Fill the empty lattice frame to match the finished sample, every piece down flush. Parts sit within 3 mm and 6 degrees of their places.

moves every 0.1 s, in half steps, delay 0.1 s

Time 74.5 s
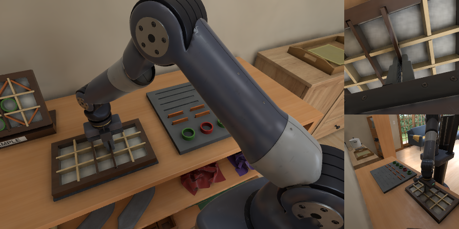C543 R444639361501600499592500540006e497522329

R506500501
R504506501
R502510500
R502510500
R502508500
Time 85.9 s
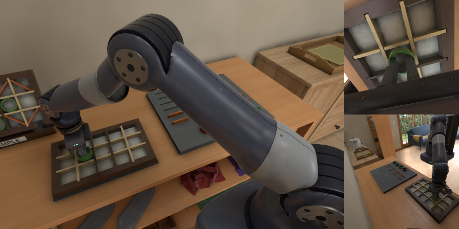C543 R424637352500600500460500592018e488531324

R502514498498500500500
R502510500
R502508500
R502510500
R502510498
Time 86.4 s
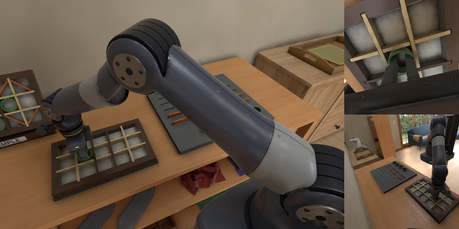C543 R424641352501600499460501592018e487533324

R502506498
hold
hold
hold
R502500500500500500491
R502498500
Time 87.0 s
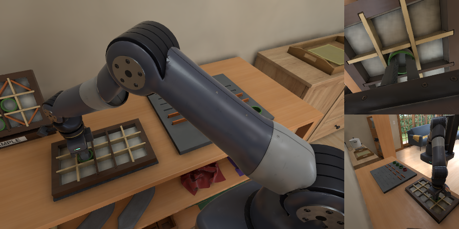C543 R424642352500600500460500592017e487533325

R502496500500500500496
R502490498
R502468498
R506446501
R527444506
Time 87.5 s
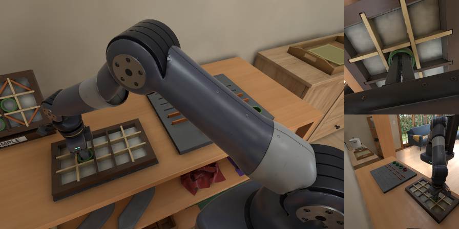C543 R424640352501600500460501592007e488532324

R554458514
R579474524
R594486529
R604494532
R606498530
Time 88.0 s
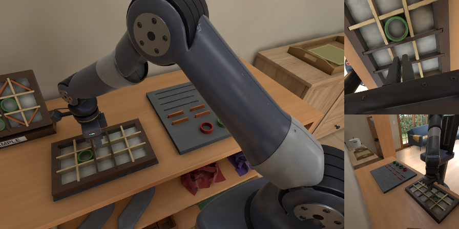C543 R439630357500600500460500592007e498519326

R604500530500500500500
R604498532
R604498532
R604498530
R606500530
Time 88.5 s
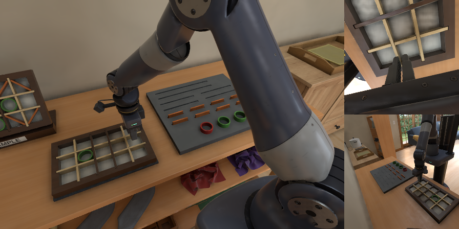C543 R470630367500600499460500592007e515507331

R604500532
R604498532
R606498530
R604498530
R604500532
